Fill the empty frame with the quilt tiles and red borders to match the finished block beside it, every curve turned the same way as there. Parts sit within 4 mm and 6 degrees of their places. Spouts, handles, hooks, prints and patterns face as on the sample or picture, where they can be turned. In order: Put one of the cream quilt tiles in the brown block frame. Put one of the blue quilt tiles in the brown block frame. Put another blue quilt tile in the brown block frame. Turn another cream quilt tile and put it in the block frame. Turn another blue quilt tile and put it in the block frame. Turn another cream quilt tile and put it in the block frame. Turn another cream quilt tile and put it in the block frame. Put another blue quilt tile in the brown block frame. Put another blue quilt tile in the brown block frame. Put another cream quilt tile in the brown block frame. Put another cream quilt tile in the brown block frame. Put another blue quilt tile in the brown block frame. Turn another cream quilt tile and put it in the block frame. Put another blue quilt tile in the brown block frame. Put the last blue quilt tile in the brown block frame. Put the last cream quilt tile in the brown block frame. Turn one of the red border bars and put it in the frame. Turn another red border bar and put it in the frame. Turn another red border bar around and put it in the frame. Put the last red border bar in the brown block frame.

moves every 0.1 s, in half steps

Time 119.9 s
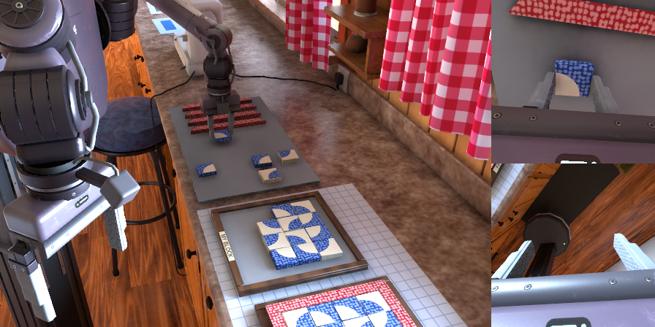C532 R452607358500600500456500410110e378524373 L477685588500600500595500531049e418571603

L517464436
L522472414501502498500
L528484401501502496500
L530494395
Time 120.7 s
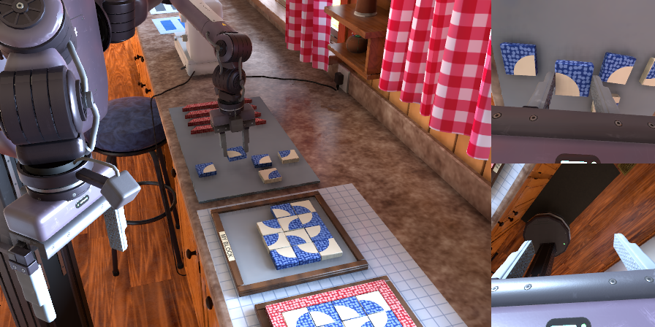C532 R452607358500600500456500410110e378524373 L489679547505600501596495529049e447577599

L529498394500502497500
L530498392501502496500
L529498394e611512426
L530498395501500496500e603504417
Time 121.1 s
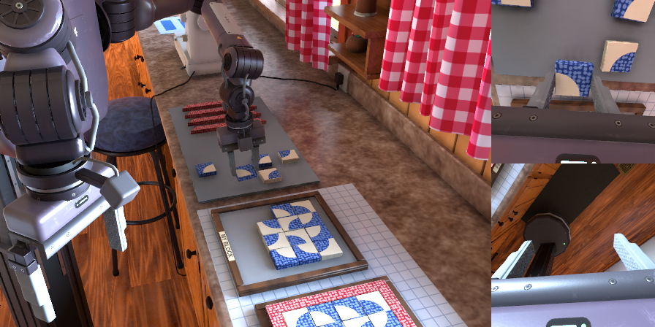C532 R452607358500600500456500410110e378524373 L496679523507600502596493528049e471581586

L530502395
L527506395500502497500
L524510405500502497500
L520512420500502497500
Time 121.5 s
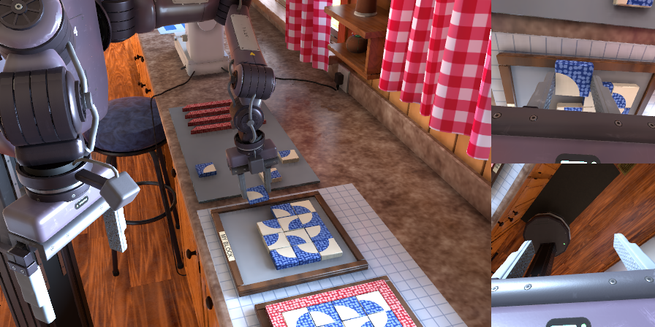C532 R452607358500600500456500410110e378524373 L502681501509600503596491527049e488583566

L513512443500502497500
L508508468
L503504487
L498500499498500499500
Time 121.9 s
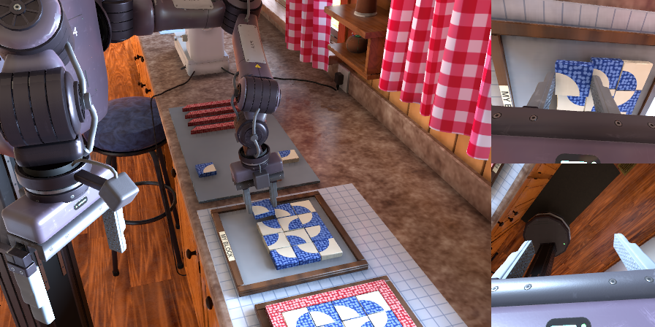C532 R452607358500600500456500410110e377524373 L505683491510599503596490526049e492585557

hold
hold
hold
hold
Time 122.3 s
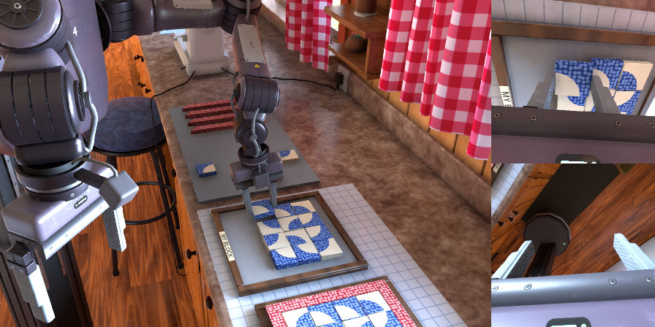C532 R452607358500600500456500410110e377524373 L505683492510599503596489526049e492585558

L499508502
L499518502
L500520500
L501516498
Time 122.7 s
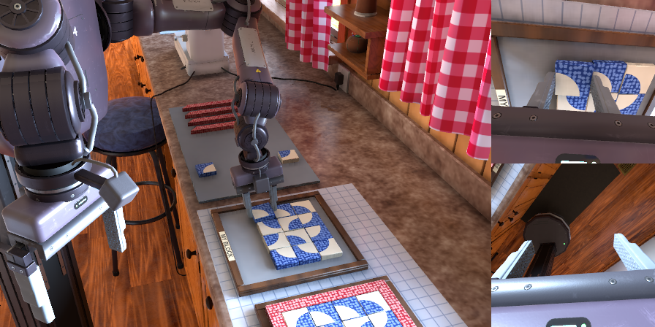C532 R452607358500600500456500410110e377524373 L505686492510599503596489526049e492586557

L503510500
L503504500
hold
hold
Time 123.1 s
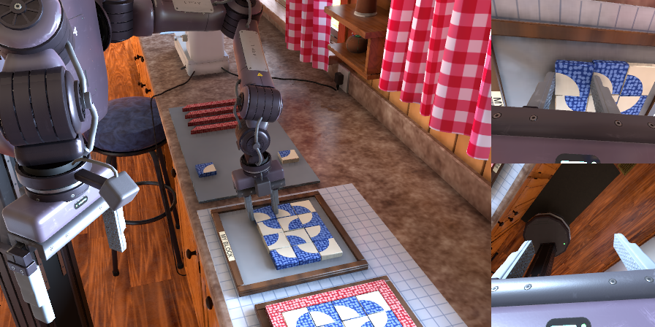C532 R452607358500600500456500410110e377524373 L506687491510599503596489526049e493587556

hold
L497500500501500498511
hold
hold
hold
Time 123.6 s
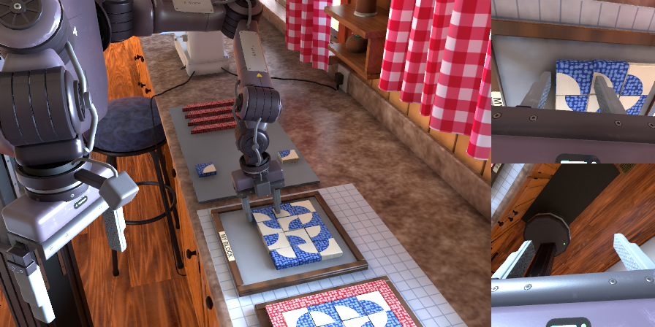C532 R452607358500600500456500410110e377524373 L506688491511599503596488526060e493587556

hold
hold
L499494504
L500486510
L504476524499500502500
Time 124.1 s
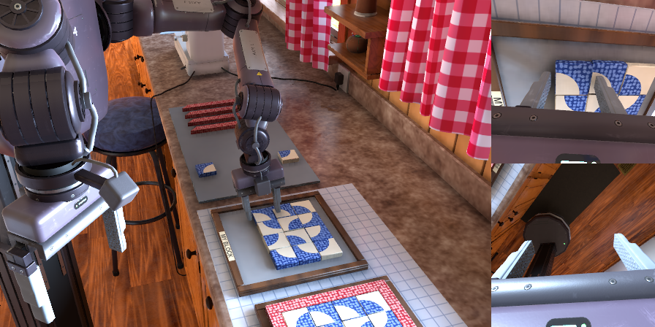C532 R452607358500600500456500410110e377524373 L506686492511599503596488526060e492586557

L511470543e485478540
L516470562499500502500e475476555
L520474582499502504500e463482566
L523482594499502504500e455484569
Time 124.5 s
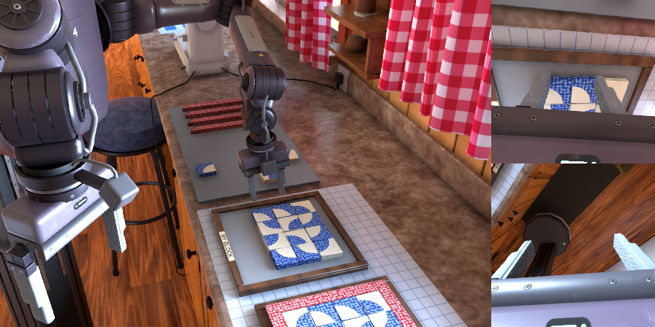C532 R452607358500600500456500410110e377524373 L510680505509600502596491526060e486582569

L524494596499502504500
L524500596499502504500
L524500596499502504500
L523498594499502504500
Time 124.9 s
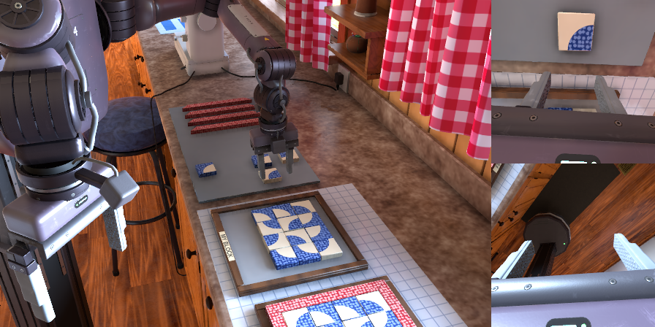C532 R452607358500600500456500410110e378524373 L516680526505600501597494524060e475580582

L523498594
L523500594500500503500
L523506594501502506500
L521512590
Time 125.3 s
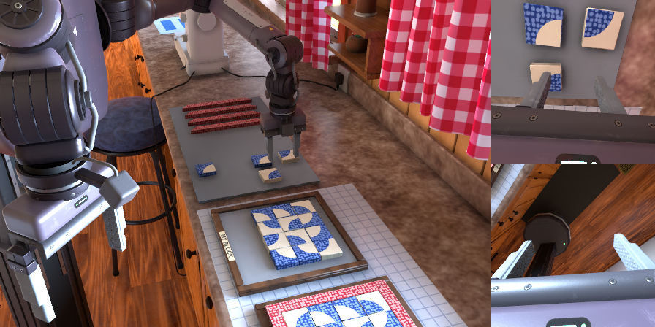C532 R452607358500600500456500410110e378524373 L521680547502600501597498523060e468579589

L520516579500502503500
L514516561
L509512539499500502500
L503506521
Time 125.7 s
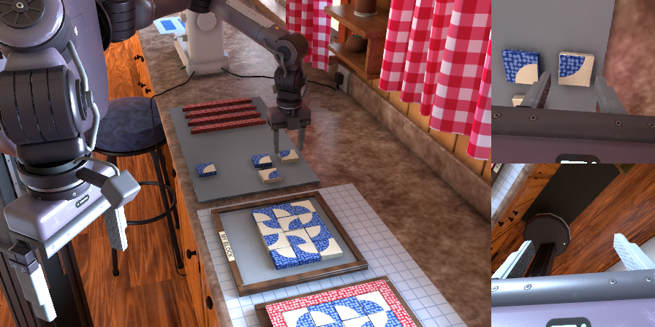C532 R452607358500600500456500410110e378524373 L525684561500600500597500522060e466580590

hold
hold
L497498497
hold
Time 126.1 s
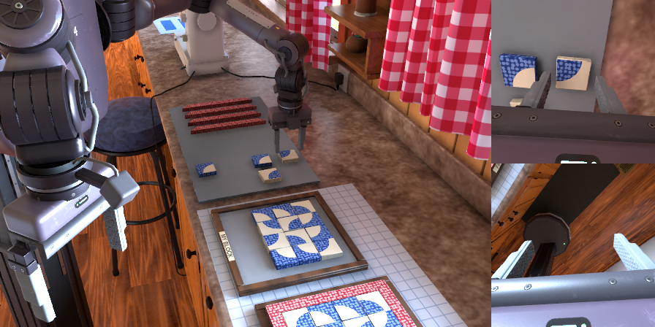C532 R452607358500600500456500410110e378524373 L525684562500600500597500522060e466580590

hold
hold
L497498497
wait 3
L496512499
L496524499
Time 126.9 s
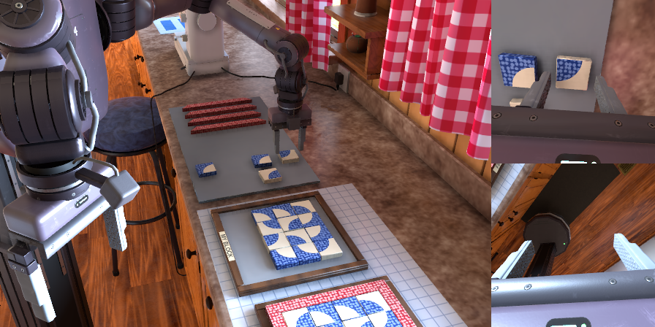C532 R452607358500600500456500410110e378524373 L525686562500600500597500522060e466580590

L497526500
L500518500
L497508500
hold
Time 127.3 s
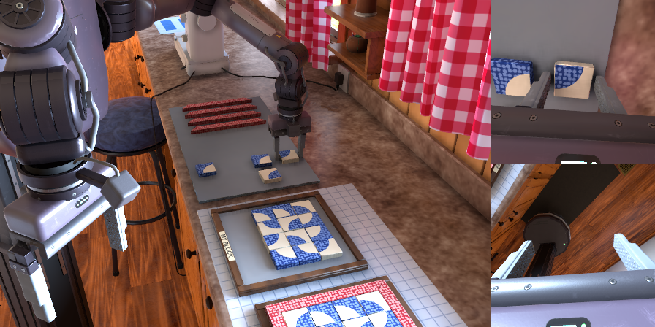C532 R452607358500600500456500410110e378524373 L525690562500600500597500522060e468581588

L496498499
hold
L498498499500500500484
L498498499
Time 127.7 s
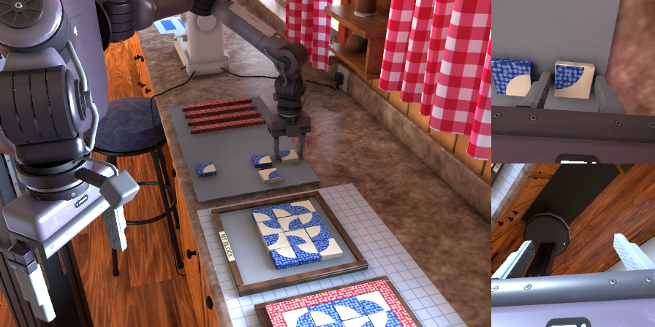C532 R452607358500600500456500410110e378524373 L525690562500600500597500522060e468581588

hold
hold
hold
hold
L496496499501500498494
